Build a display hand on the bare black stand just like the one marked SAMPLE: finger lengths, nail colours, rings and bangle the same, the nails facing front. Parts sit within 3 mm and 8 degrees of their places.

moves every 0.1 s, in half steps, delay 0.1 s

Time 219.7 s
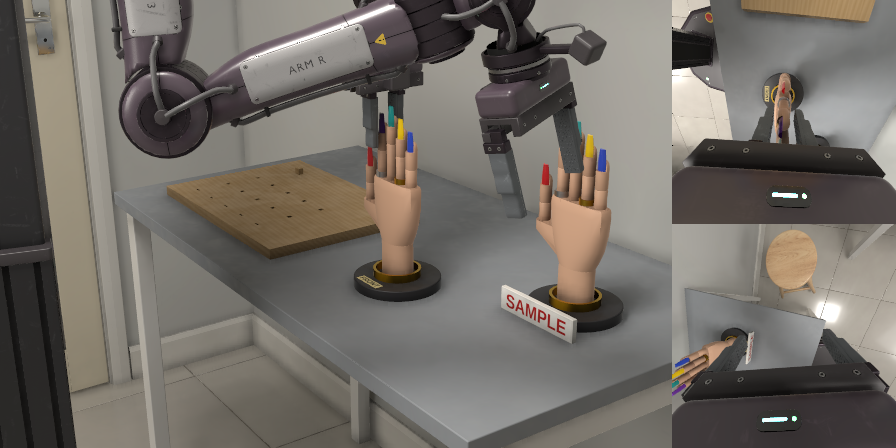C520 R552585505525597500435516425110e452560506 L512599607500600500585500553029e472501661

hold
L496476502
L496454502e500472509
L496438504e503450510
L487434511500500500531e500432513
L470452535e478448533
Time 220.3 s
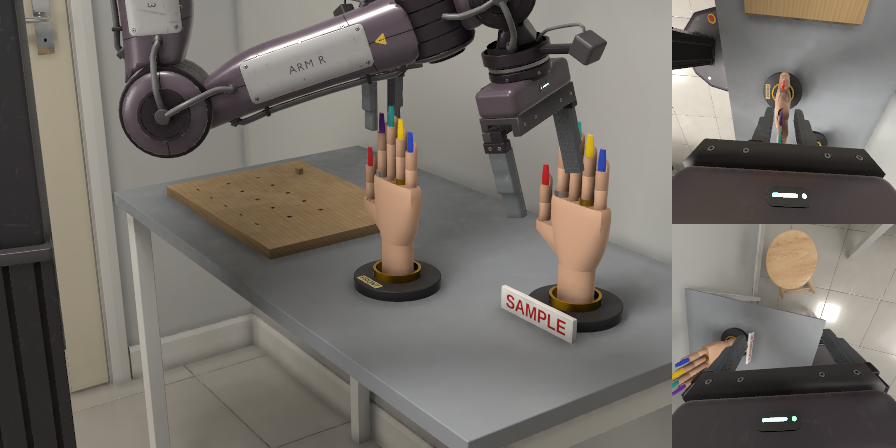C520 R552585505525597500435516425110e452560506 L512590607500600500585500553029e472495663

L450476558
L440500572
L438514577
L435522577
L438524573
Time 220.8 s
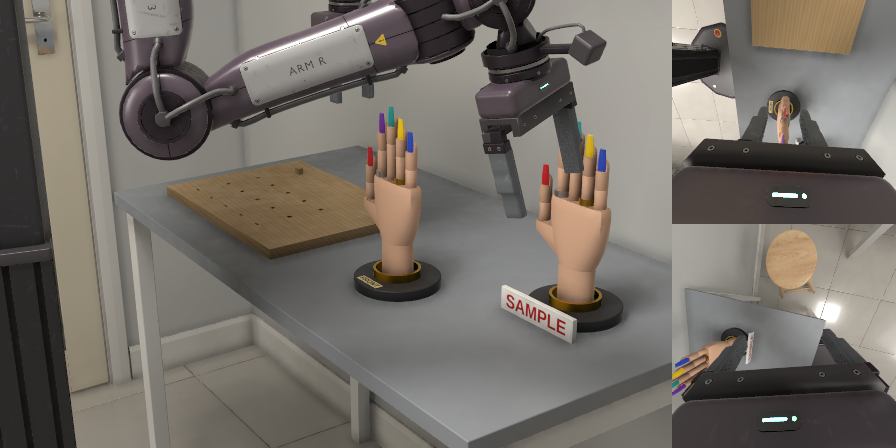C520 R552585505525597500435516425110e452560506 L499585622500600500585500553053e459488677

L441524567e427502538
L448520561e433494531
L460514546e448496521
L474510528
L487506513
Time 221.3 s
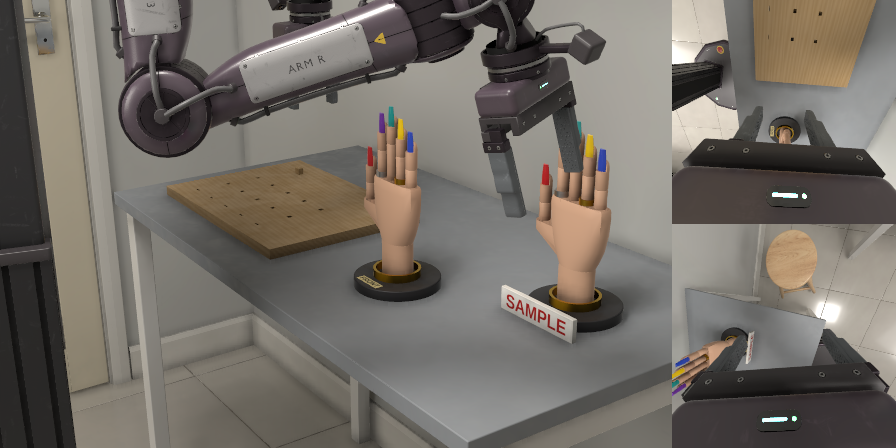C520 R552585505525597500435516425110e452560506 L484592641500600500585500553060e437489688

hold
hold
hold
hold
L499496498
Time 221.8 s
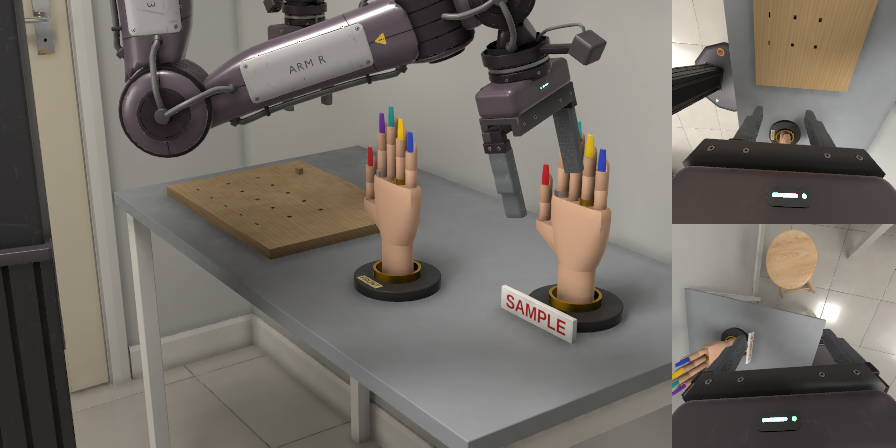C520 R552585505525597500435516425110e452560506 L484592642500600500585500553060e437489688

hold
L498498496
hold
hold
hold
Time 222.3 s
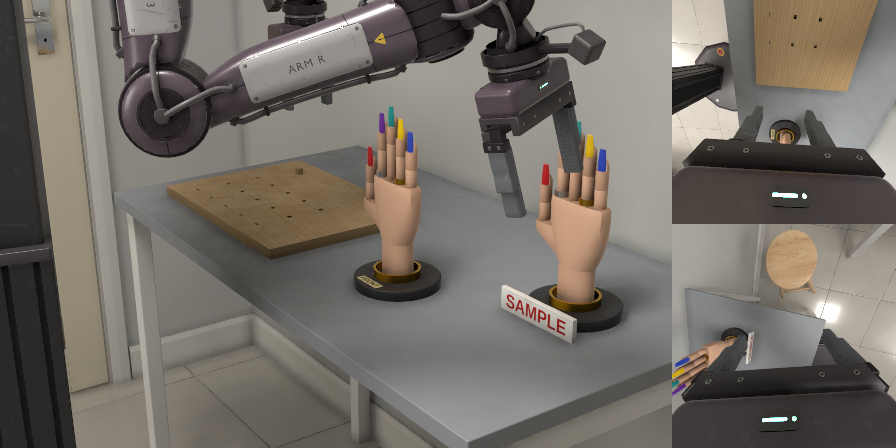C520 R552585505525597499435516425110e452560506 L484592642500600500585500553060e437489688

hold
hold
hold
hold
hold
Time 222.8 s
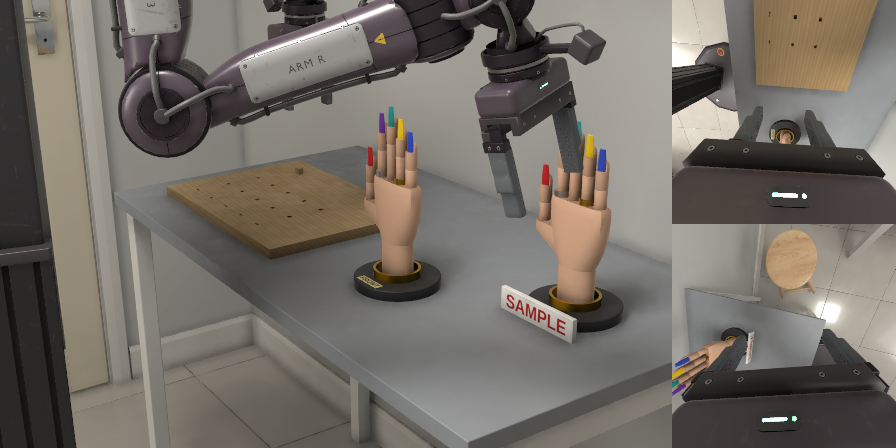C520 R552585505525597499435516425110e452560506 L484592642500600500585500553060e437489688

hold
hold
hold
hold
hold
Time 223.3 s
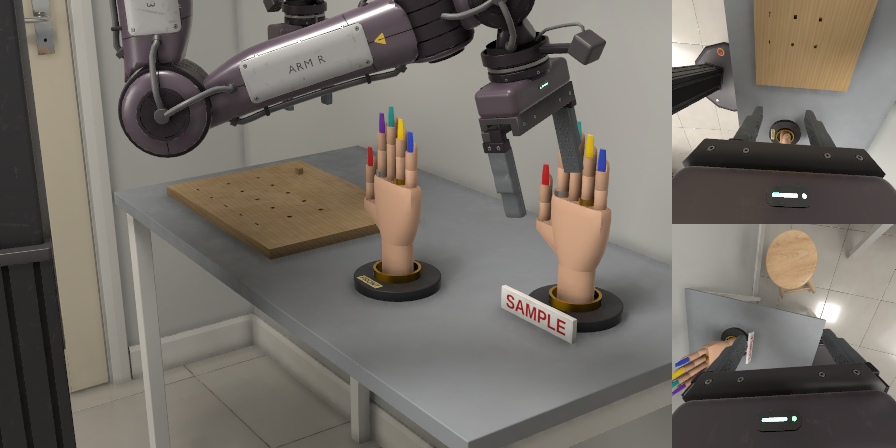C520 R552585505525597499435516425110e452560506 L484592642500600500585500553060e437489688

done
